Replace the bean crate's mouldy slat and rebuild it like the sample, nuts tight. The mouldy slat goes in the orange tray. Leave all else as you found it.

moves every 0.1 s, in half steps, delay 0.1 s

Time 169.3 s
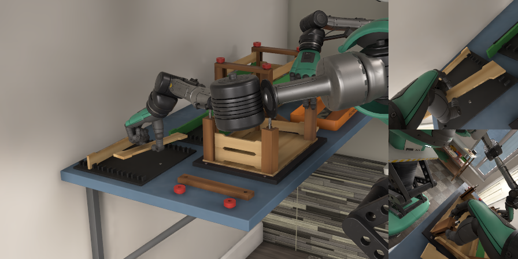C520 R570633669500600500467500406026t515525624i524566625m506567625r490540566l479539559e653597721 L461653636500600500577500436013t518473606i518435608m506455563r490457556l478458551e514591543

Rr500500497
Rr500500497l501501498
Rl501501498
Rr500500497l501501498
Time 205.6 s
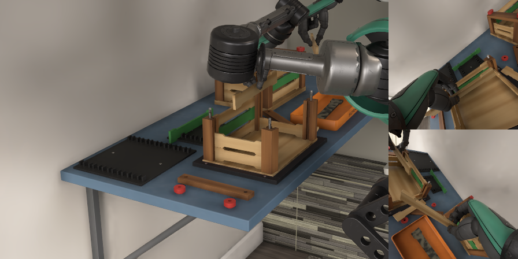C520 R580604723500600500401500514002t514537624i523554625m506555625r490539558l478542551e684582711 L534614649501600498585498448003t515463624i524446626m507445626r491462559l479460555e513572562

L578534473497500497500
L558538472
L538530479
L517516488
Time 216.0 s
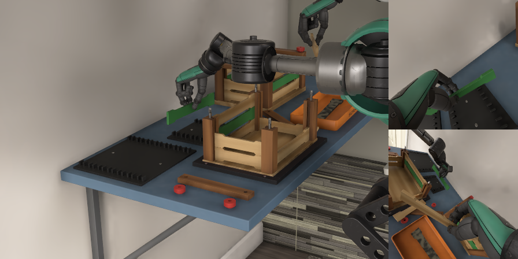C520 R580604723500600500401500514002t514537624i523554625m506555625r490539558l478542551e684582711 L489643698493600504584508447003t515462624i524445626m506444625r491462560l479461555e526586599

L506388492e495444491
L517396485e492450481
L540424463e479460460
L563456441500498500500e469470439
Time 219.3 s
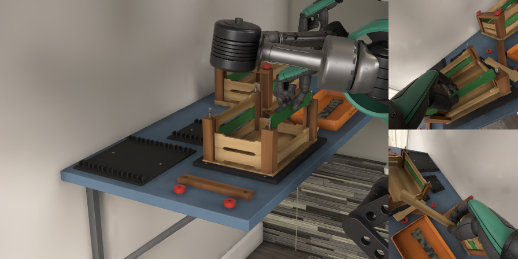C520 R581603723500600500401500514002t514537624i523554625m506555625r490539558l478542551e684581711 L554627643495600506586507450003t515462624i524445626m506444625r491462560l479461555e514571571

hold
hold
L500514500
L500530500
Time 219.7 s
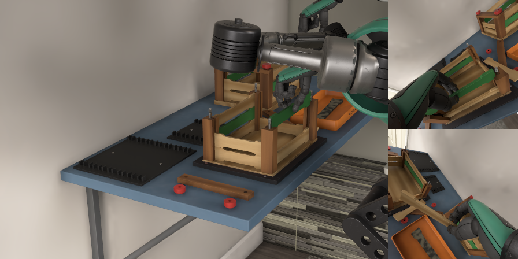C520 R581604723500600500401500514002t514537624i523554625m506555625r490539558l478542551e684582711 L554628643495600506586507450003t515462624i524445626m506444625r491462560l479461555e514571571

L500548500
L502554501
L502552501e500522510
L500544500e499516507
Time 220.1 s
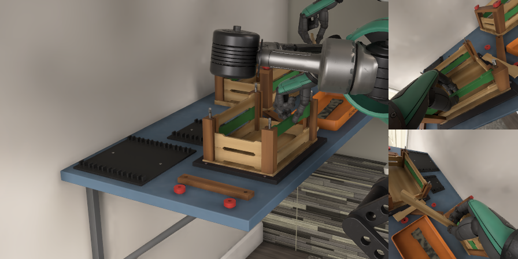C520 R580604723500600500401500514002t514537624i523554625m506555625r490539558l478542551e684582711 L554637643495600506586507450003t515462624i524445626m506444625r491462560l479461555e514576573

L500532500e501512506
L500522500
hold
hold
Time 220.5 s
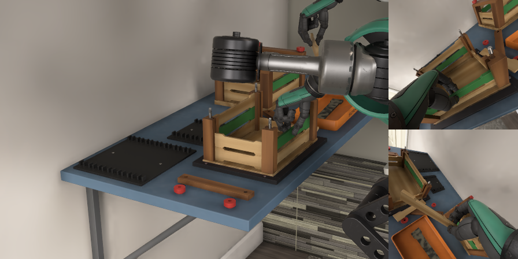C520 R580603723500600500401500514002t514537624i523554625m506555625r490539558l478542551e684582711 L554644643495600506586507450003t515462624i524445626m506444625r491462560l479461555e514578574

L500504500
hold
Lt502489496i499506498m500504498
L500502500t501496499i500502499m500501499
L500500500t500501500i500499500m500499500
Lt500501500i500499500m500499500
Lt500502500i499498500m500498500
Lt500502500i500498500m500497500
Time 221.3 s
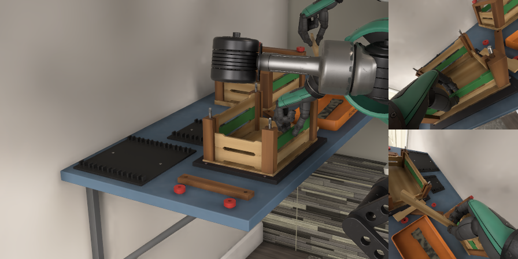C520 R580604723500600500401500514002t514537624i523554625m506555625r490539558l478542551e684582711 L554644643495600506586507450006t514464624i524444626m506443625r491462560l479461555e514578574

R500498497 L500496500t500505500i500493500m500494500r500500501l500500501
R494500485500502500500 L501478498t501509500i500489500m500491501r500499503l500500502
R484502469500506500500 L501454498l500500503
R475506449501510498500 L498424499i500495499r500500502e500462487
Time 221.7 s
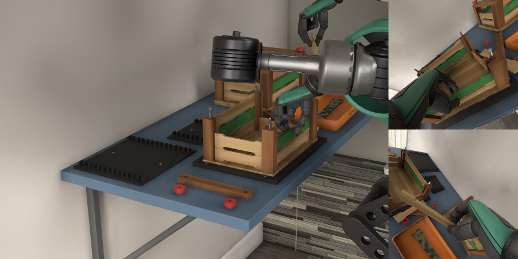C520 R580604721500600500401500515002t514537624i523554625m506555625r490539558l478542551e684581711 L554641643495600506586507450020t515471624i524435626m506435625r491462562l479461557e514578574

R467508432503514500500 L494404498500502500500r500500502l500500502e500450477
R463510421503516500500 L484396495500504500500e500450462
R458508415502516501500 L469398493498506499500r500499501e498458445
R457510414500516500500 L443416488497512500500r500499501l500500501e495476417
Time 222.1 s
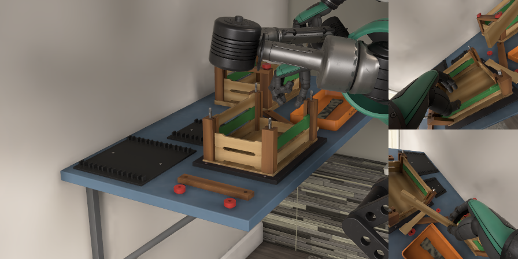C520 R572605707500600501403500525002t514537624i523554625m506555625r490539558l478542551e678579715 L552621643495600506585507448026t515474624i524433625m506433626r491462564l479461559e514569569

R457510414501518498500 L418434480496518499500e497494392
R457510414501518498500e410458522 L404454469497520497500r499499501e504508380
R457510414503518500500e402456516 L401466461497520497500e513518382
R457508416503518500500e390456506 L400472455497522500500r500499501e522522387
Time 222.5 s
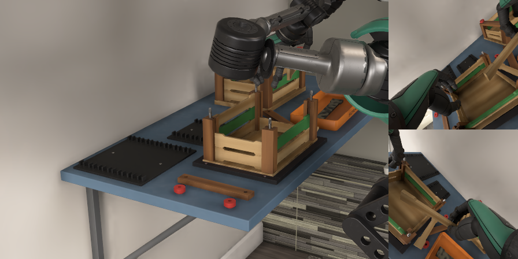C520 R563608689501600502407500536002t514537624i523554625m506555625r490539558l478542551e662573720 L535609638498600504579504438026t515474624i524432625m506433626r490461565l479461560e514567549

R457510416502518501500e382458500 L401474454497524500500e526520400
R457510416502518501500e378462489 L401476454496524499500
R458510415502516501500e378462476 L402476452496522499500
R461514415502516501500e376468462 L405480452496522499500
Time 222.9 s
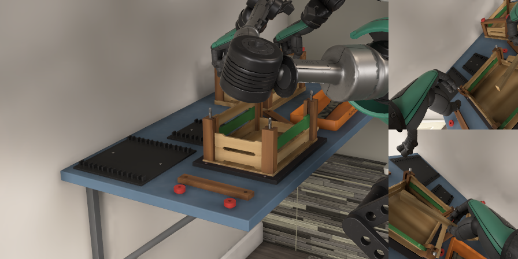C520 R554610671501600504412499548002t514537624i523554625m506555625r490539558l478542551e638564720 L514603628499600502567502426026t515474624i524432625m506433626r490460566l479461560e519571527

R468520415501516498500e387472458 L408482454496522499500
R492534430500512500500 L425484463497518500500
R516546449500506500500 L447488473500514500500
R528544469500502500500 L474494487
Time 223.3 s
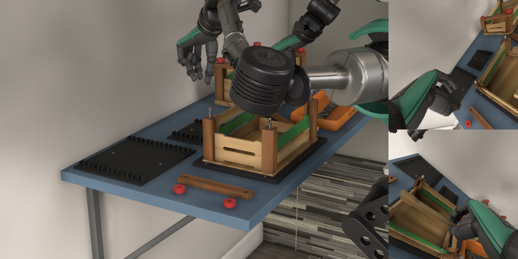C520 R549616654501600504417499556002t514537624i523554625m506555625r490539558l478542551e615558712 L496600619500600500556500417026t515474624i524432625m506433626r491460566l479461560e523573519

R525532482
R515518491 L500498500499500502500
hold
R500500500 L500500500
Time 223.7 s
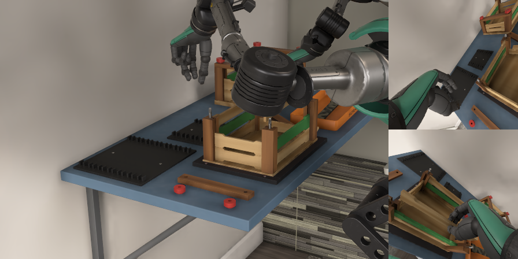C520 R553622651501600504418499557002t514537624i523554625m506555625r490539558l478542551e611560711 L494599618500600500554500416026t515474624i524432625m506433626r491460566l479461560e523574518

hold
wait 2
L503498500
hold
L502498501
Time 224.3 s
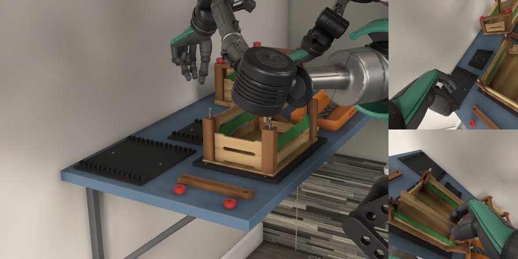C520 R553622651501600504417499556002t514537624i523554625m506555625r490539558l478542551e611561711 L494599618499600500554500416026t515474624i524432625m506433626r491460566l479461560e523574518

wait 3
R505502494499500502500
R510506490497500503500
R516508487
R517506488
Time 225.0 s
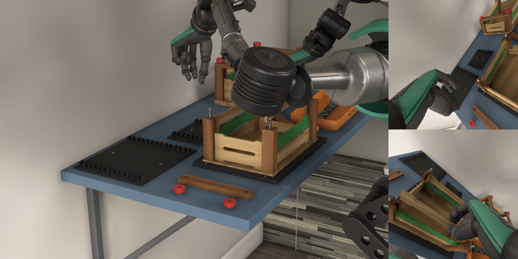C520 R554623650500600503417498556002t514537624i523554625m506555625r490539558l478542551e611561711 L494599618499600500554500416026t515474624i524432625m506433626r491460566l479461560e523574518

R512502492
hold
hold
hold
